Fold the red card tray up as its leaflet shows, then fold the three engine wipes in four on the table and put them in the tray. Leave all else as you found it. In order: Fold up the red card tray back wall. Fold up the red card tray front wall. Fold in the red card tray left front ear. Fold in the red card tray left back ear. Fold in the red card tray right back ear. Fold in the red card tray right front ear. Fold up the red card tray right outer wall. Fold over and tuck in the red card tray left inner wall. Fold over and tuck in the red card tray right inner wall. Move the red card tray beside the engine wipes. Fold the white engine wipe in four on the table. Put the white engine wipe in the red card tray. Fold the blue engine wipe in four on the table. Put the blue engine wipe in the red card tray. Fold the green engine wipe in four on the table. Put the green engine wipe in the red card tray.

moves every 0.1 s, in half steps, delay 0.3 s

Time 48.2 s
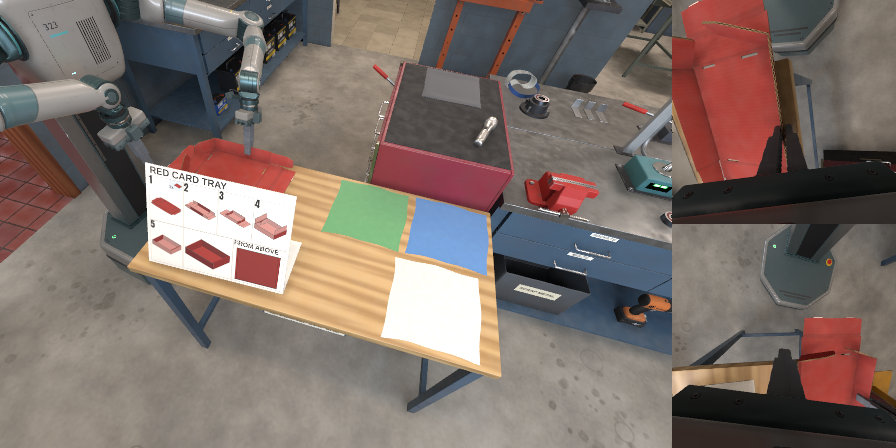C551 R359684454504599514540486591000e317591375 L427709507491595470525531592002e420632611

hold
L497498501500500500504
hold
hold
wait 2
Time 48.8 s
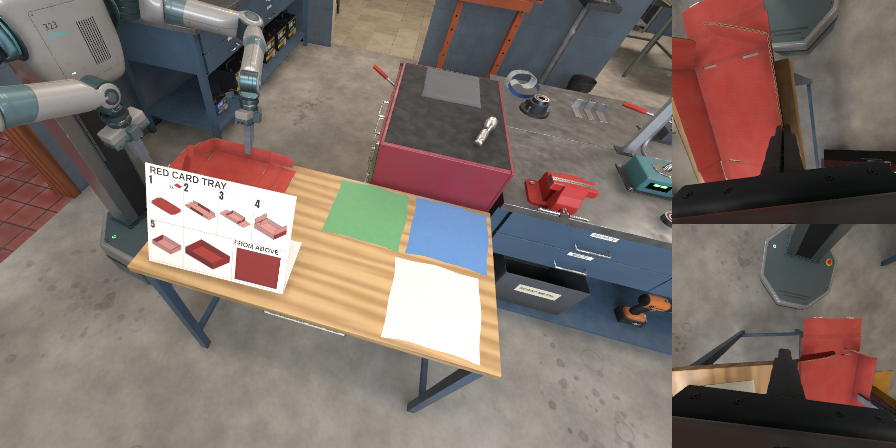C551 R359684454504599514540486591000e317591375 L427709507491595470525531592002e420632611

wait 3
L498498499
hold
hold
R497498501 L490498506500488500500
L482498514500478500500
L476498518500470500500
L474498517500468500500e492500521
L473498516500466500500
L473498514500466500500
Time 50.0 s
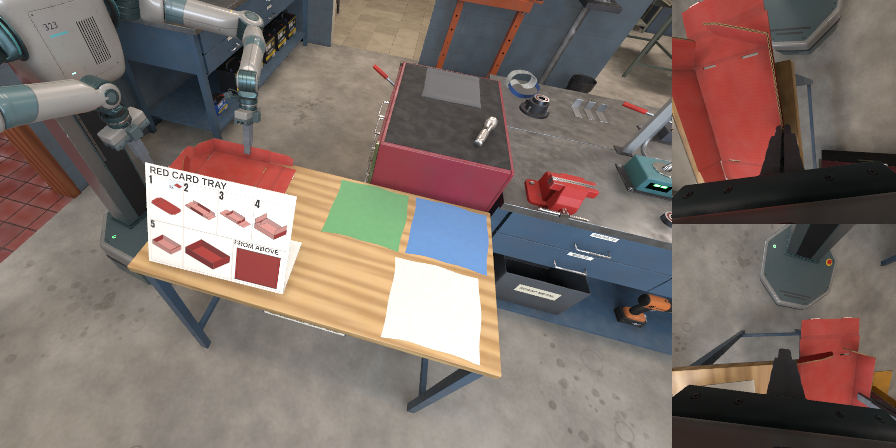C551 R359684454503599514540486591000e317591375 L426709509494595470518531593002e419633613

L472498513500468500500
L473498511500468500500
L473498510500468500500
L472498507500466500500
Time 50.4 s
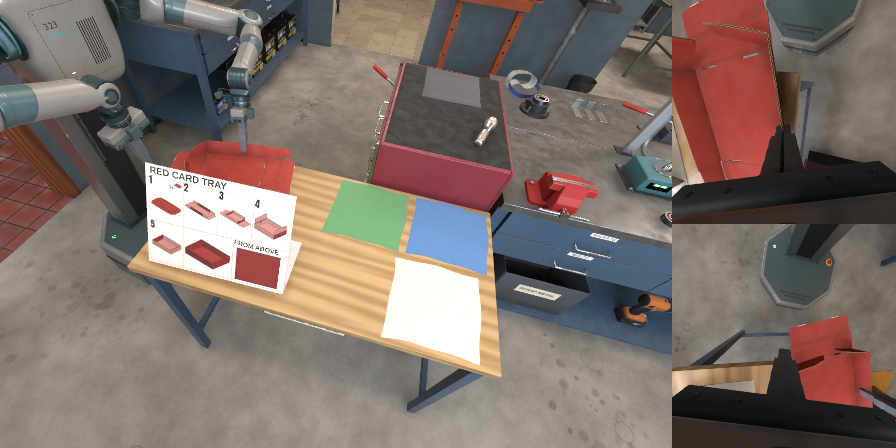C551 R359683454504599514540486591000e317591375 L422709511499595469501531595002e418633616

L472498507500466500500
L471498504500468500500
L470498503500468500500
L472498502500468500500
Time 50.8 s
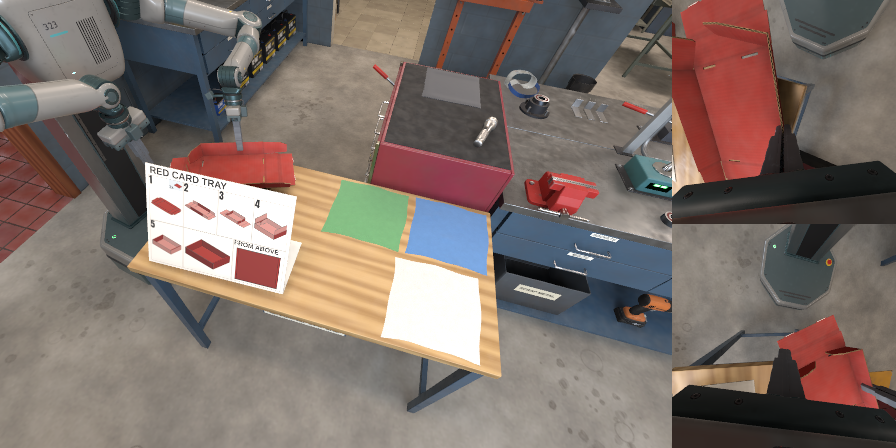C551 R359683454504599514540486591000e317591375 L417709513506595470480531593002e416636618

L471498500500466500500e501516483
L474500499500468500500
L481498498500478500500
hold
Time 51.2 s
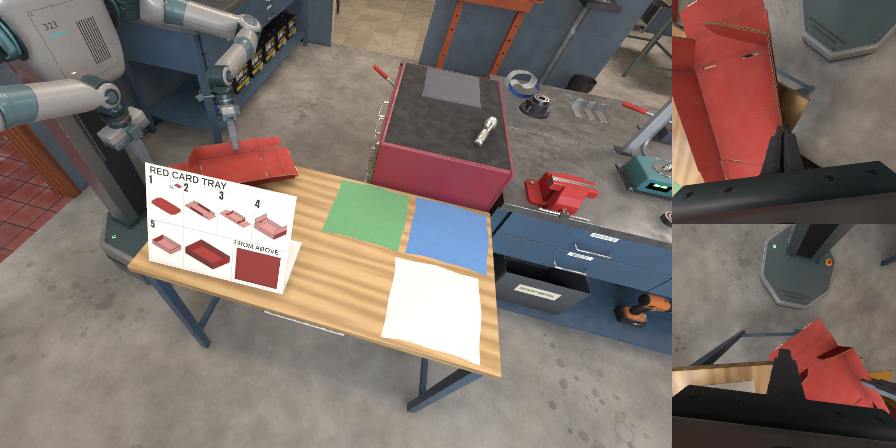C551 R359683454504599514540486591000e317591375 L412709513512595472462531587002e416639616

hold
hold
hold
L497498501500500500528
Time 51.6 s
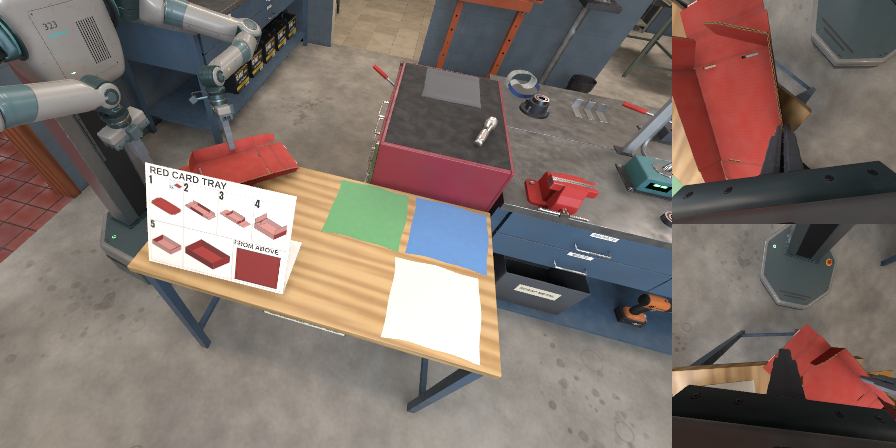C551 R359683454504599514540486591000e317591375 L410709513515595473452531582002e416640614

hold
hold
hold
L496482505500500500504
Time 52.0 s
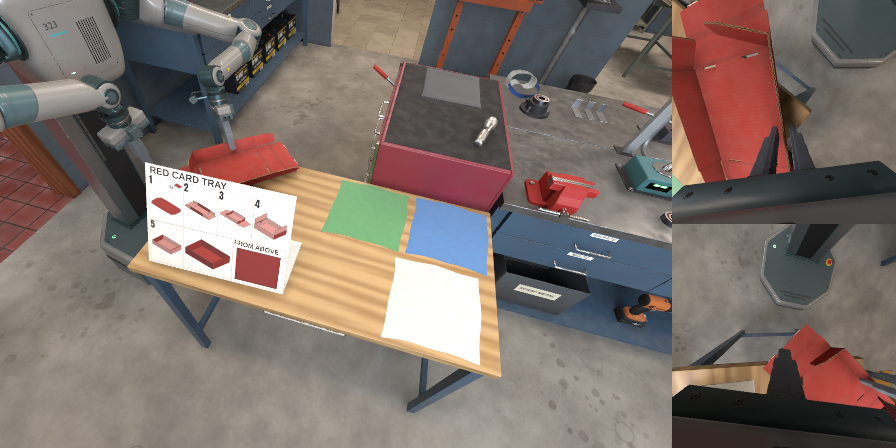C551 R359683454504599514540486591000e317591375 L410709513515595473452531582030e416640614

L491452514
L485420522
L482400529
L482412525e510448516
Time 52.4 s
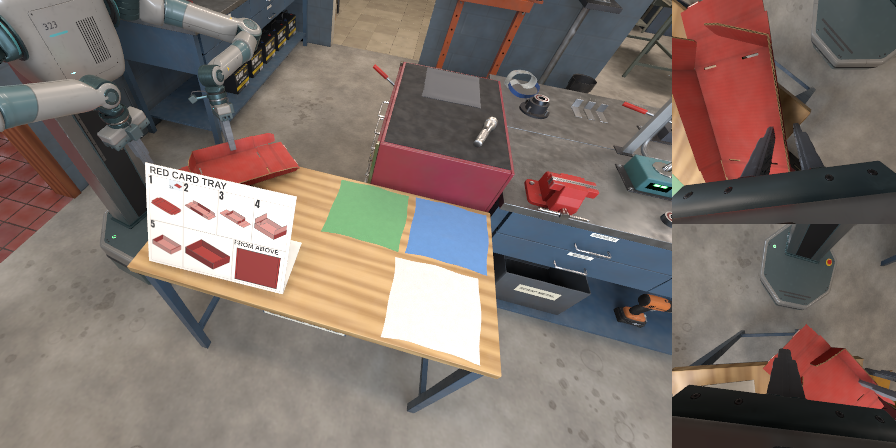C551 R359684454503599514540486591000e317591375 L409707514515595473452531582034e416639615

L490444517
hold
hold
hold
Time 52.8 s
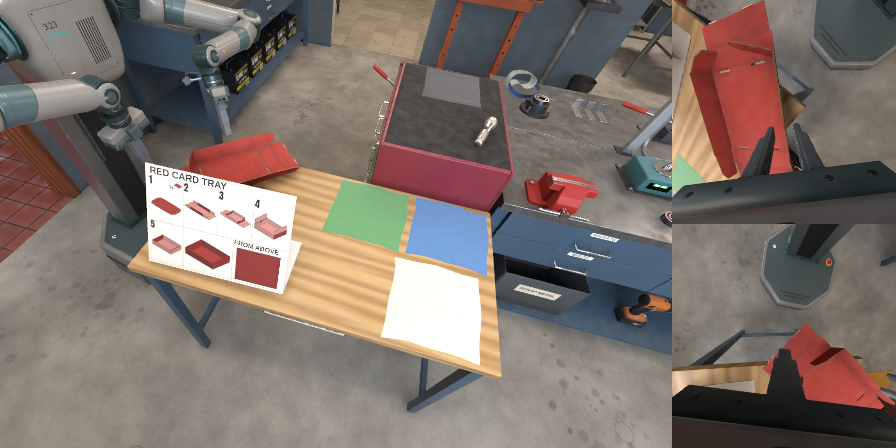C551 R359683454504599514540486591000e317591375 L407692518516595473452531582034e418631618

hold
B500501499
B500506495
B501517488
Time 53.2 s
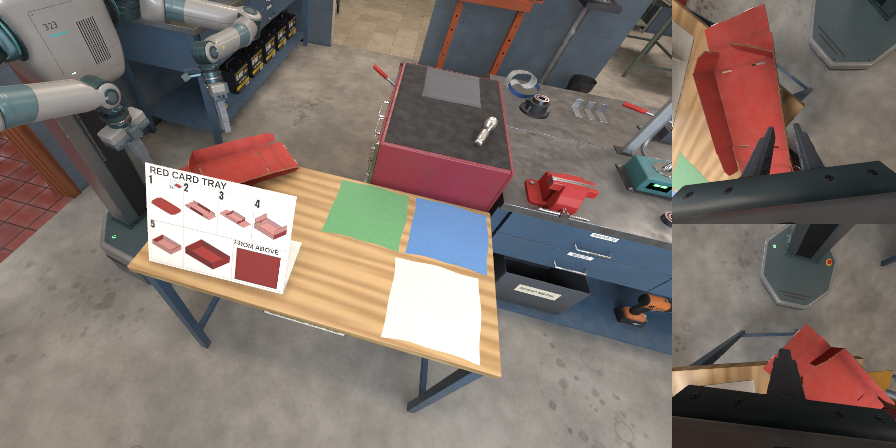C551 R359683454503599514540486591000e317591375 L407692518515595473452531582034e418630618

B502530479
L501500507 B502541471
B503550464
B504558459
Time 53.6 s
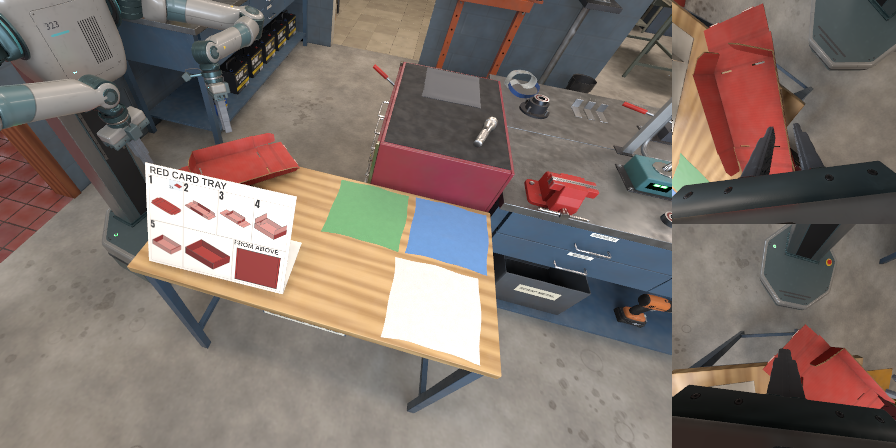C551 R359684456504599514543486589000e315591380 L409691519515595473455530584034e424630619

B505563455
B505565453
B505565452
B505563454
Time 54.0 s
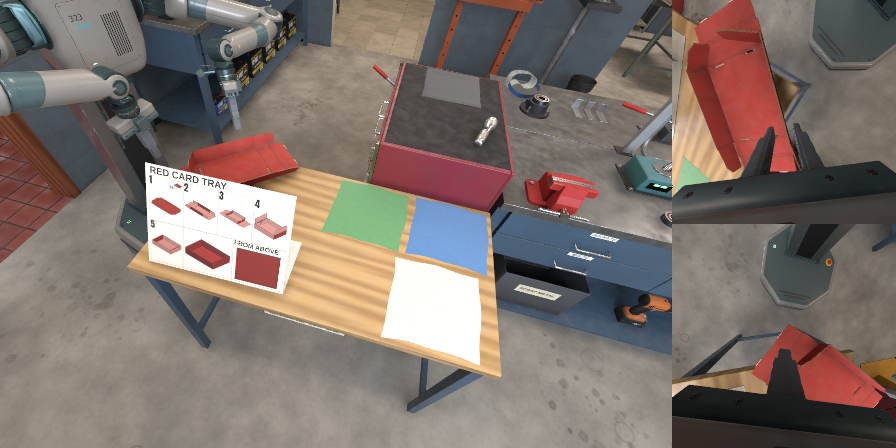C551 R363683469506599513553486583000e309591397 L419691525511595471465531588034e445630622

B505558458
B504550464
B502541470
B501530478
